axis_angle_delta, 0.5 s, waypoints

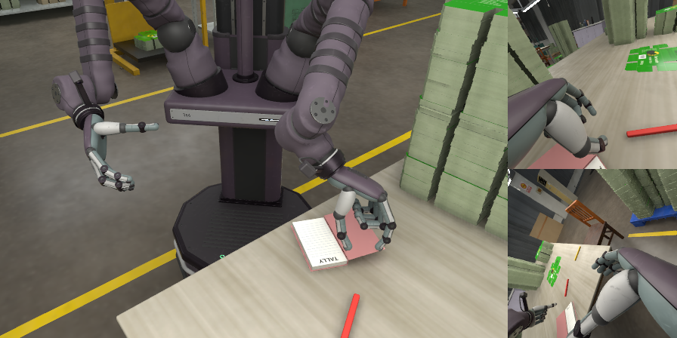R 596 -126 192, 13 98 -14, 89 -18 -43, 114, tips 15 -24 137, 21 109 141, 4 109 141, -13 110 136, -28 111 118. L 696 329 88, 36 14 -92, -3 -99 -16, 23, tips 15 -14 140, 15 -69 141, 6 -35 80, -9 -32 70, -22 -32 63. Camera 1272 195 640, -82 -11 -57, -13 99 0

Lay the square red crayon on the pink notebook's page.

right position: 0.0 0.0 0.0
left position: 10.2 -2.1 -3.8; rotation: -0.51 -0.14 -0.85 17.7; gripper: 2.3; thumb: -0.1 -0.1 0.0; index: 0.0 0.1 0.0; middle: 0.0 0.0 0.0; ring: 0.0 0.0 0.0; little: 0.0 0.0 -0.1
